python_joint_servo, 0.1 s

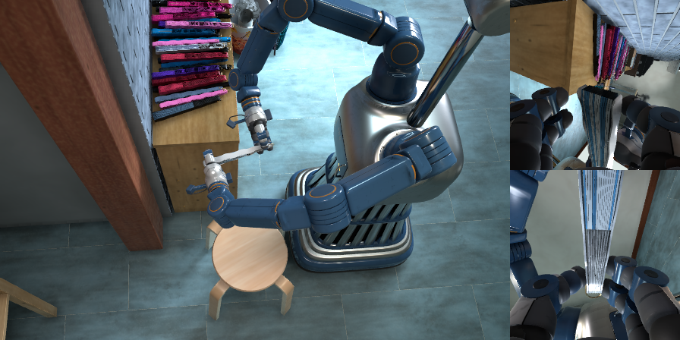R joints 10 63 2 96 56 68 35, 436 23 934, -22 96 -19, -9 -21 -97, 14, tips 0 -19 115, 15 18 118, -15 17 117. L joints 25 67 22 73 27 49 70, 595 70 911, 12 -86 -49, 21 -46 86, 54, tips 0 39 116, 15 -37 117, -15 -37 117. Torso joints 209. Camera 578 726 2392, -7 -39 -92, -100 8 4
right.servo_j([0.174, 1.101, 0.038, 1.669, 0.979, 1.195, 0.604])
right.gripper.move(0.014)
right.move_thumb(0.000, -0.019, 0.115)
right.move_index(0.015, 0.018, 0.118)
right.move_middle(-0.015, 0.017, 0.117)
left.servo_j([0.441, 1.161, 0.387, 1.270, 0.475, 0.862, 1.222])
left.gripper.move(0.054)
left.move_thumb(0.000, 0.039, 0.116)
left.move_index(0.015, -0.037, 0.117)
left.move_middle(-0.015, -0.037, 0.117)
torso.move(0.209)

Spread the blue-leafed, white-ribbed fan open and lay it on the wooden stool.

right.servo_j([0.190, 1.092, 0.049, 1.693, 1.014, 1.172, 0.589])
right.gripper.move(0.000)
right.move_thumb(0.000, -0.002, 0.104)
right.move_index(0.015, 0.001, 0.108)
right.move_middle(-0.015, 0.002, 0.108)
left.servo_j([0.454, 1.153, 0.379, 1.287, 0.486, 0.841, 1.233])
left.move_index(0.015, -0.037, 0.118)
left.move_middle(-0.015, -0.037, 0.118)
